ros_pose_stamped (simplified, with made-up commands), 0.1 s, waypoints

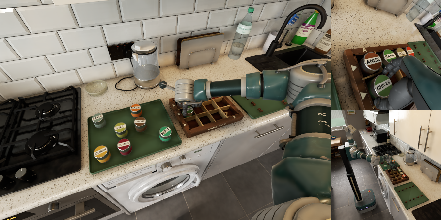R 539 -297 967, -2 1 -100, 62 -79 -2, 54, tips 15 12 124, 24 81 126, 6 81 125, -10 42 56, -22 41 51. Base. Head -20 49. Camera 127 -32 1507, 62 -22 -75, -34 -94 0
pose: {position: {x: 0.5386, y: -0.2968, z: 0.9667}, orientation: {x: -0.945, y: -0.328, z: 0.007, w: 0.006}}
gripper: {position: 0.0541}
thumb: {thumb_x: 0.0153, thumb_y: 0.0116, thumb_z: 0.1244}
index: {index_x: 0.0242, index_y: 0.0807, index_z: 0.1256}
middle: {middle_x: 0.0064, middle_y: 0.0806, middle_z: 0.1251}
ring: {ring_x: -0.0099, ring_y: 0.0420, ring_z: 0.0563}
little: {little_x: -0.0217, little_y: 0.0412, little_z: 0.0513}
base: {forward: 0.0000, left: 0.0000, turn_left: 0.000}
head: {pan: -0.350, tilt: 0.848}

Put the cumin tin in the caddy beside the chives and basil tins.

pose: {position: {x: 0.5383, y: -0.2971, z: 0.9668}, orientation: {x: -0.946, y: -0.325, z: 0.003, w: 0.003}}
gripper: {position: 0.0619}
thumb: {thumb_x: 0.0153, thumb_y: 0.0086, thumb_z: 0.1244}
index: {index_x: 0.0242, index_y: 0.0848, index_z: 0.1256}
middle: {middle_x: 0.0064, middle_y: 0.0847, middle_z: 0.1251}
ring: {ring_x: -0.0099, ring_y: 0.0410, ring_z: 0.0623}
little: {little_x: -0.0217, little_y: 0.0392, little_z: 0.0563}
base: {forward: 0.0000, left: -0.0005, turn_left: 0.000}
head: {pan: -0.345, tilt: 0.848}
